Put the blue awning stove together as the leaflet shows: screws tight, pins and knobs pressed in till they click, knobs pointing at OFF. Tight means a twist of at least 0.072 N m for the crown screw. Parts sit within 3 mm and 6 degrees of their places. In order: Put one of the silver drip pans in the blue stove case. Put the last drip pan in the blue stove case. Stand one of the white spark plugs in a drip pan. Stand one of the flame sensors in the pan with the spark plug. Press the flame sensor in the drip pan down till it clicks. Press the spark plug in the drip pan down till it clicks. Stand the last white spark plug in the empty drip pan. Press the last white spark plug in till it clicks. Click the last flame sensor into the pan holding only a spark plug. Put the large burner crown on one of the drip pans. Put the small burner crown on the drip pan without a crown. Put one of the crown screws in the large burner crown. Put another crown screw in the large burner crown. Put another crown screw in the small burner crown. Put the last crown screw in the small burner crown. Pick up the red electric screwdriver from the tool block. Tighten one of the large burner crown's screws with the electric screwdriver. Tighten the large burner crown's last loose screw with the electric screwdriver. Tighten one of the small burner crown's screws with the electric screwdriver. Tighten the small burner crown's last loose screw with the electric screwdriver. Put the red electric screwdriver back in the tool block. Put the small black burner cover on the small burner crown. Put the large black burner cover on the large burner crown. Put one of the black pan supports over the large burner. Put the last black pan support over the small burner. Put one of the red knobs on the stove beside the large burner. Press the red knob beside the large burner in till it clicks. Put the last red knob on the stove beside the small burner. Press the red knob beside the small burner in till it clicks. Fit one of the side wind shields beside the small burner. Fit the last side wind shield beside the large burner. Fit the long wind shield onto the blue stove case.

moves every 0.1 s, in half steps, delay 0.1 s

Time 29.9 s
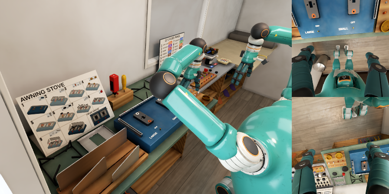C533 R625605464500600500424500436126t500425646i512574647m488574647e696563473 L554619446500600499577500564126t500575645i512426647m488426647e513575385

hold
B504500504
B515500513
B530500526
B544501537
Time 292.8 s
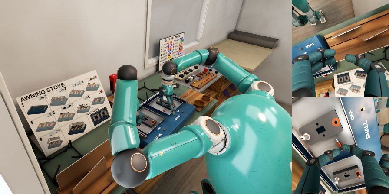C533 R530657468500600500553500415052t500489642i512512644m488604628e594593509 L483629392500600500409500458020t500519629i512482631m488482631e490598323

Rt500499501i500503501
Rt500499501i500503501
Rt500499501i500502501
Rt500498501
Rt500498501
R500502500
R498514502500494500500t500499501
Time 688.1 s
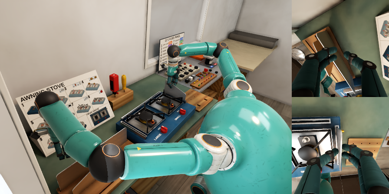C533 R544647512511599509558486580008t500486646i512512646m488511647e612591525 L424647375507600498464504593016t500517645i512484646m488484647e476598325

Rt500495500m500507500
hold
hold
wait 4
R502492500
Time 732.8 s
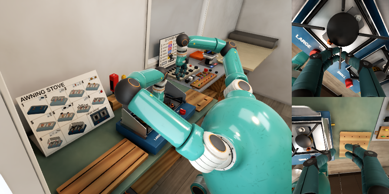C533 R555632515511599509558486580022t500480646i512519646m488519647e622588524 L517656451500600500484500599000t500509645i512492646m488492646e484582385

L502500504
hold
hold
hold
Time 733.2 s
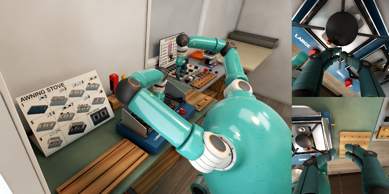C533 R555632515511599509558486580022t500480646i512519646m488519647e622588524 L518656451500600500484500599000t500509645i512492646m488492646e484583386

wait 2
Lt500487494i500510496m500510496
Lt500499500i500501500m500501500
Lt500501500i500499500m500499500
Lt500502500i500497500m500497500
Lt500503499i500496499m500496499
Lt500505500i500494500m500494500
Lt500505500
Lt500503500
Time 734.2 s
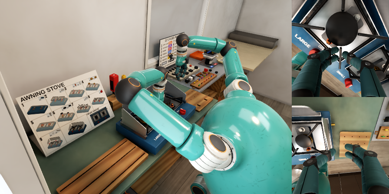C533 R555632515511599509558486580022t500480646i512519646m488519647e622588524 L518656452500600500484500599009t500514645i512488646m488488646e484583386

hold
hold
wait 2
L500478500
L500456500
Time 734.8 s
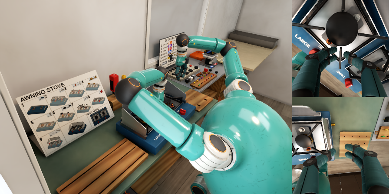C533 R555632515511599509558486580022t500480646i512519646m488519647e622588524 L518655451500600500484500599015t500517645i512484646m488485646e484583386

L500442500
L500438500
L500444500
L500456500
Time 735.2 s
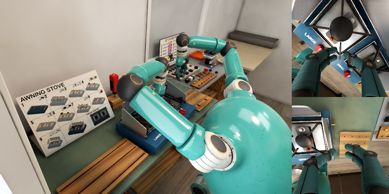C533 R555632515511599509558486580022t500480646i512519646m488519647e622588524 L518643451500600500484500599015t500517645i512484646m488485646e486578384

L500476500
hold
hold
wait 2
R512488492t500492500i500508500m500508500 L508482494t500509500i500491500m500491500
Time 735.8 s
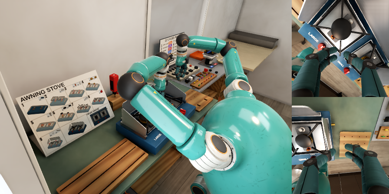C533 R555632515511599509558486580022t500480646i512519646m488519647e622588524 L518638451500600500484500599015t500517645i512484646m488485646e487576383

R526474482t500483500i500517500m500516500 L520464488t500517500i500483500m500483500e512474490
R538458472t500478500i500523500m500522500 L532444480t500524500i500476500m500476500
R546452466t500483500 L538434474t500520500i500479500m500479500
R548450464 L538432474i500487500
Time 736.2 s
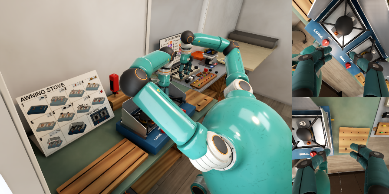C533 R563624510510599510558486580062t500460646i512539647m488538647e628587523 L524627447500600500484500599058t500538645i512463647m488463647e490569380

R544450468498500500500i500504500 L536436476e514476490
R536460474e522486490 L530446480e506490496
R526474482e520482488 L522462486e504496498
R514486490e512488492 L510482492
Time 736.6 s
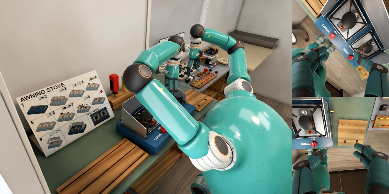C533 R571616505510599510558486580069t500456646i512543647m488542647e632585521 L530616443500600500484500599069t500544645i512458647m488457647e492566379

hold
hold
hold
hold
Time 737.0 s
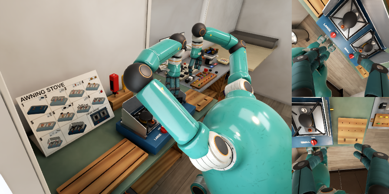C533 R572615504511599509558486580069t500456646i512543647m488542647e633584520 L530615443500600500484500599069t500544645i512458647m488457647e492565378

hold
hold
hold
hold
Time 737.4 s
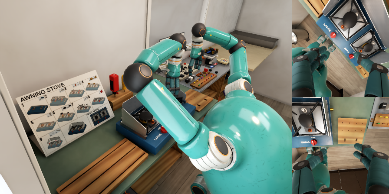C533 R572615504511599509558486580069t500456646i512543647m488542647e633584520 L530615443500600500484500599069t500544645i512458647m488457647e492566378

hold
hold
hold
hold
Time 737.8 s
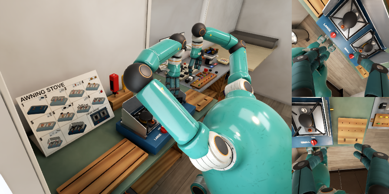C533 R572615504511599509558486580069t500456646i512543647m488542647e633584520 L530615443500600500484500599069t500544645i512458647m488457647e492566378

done
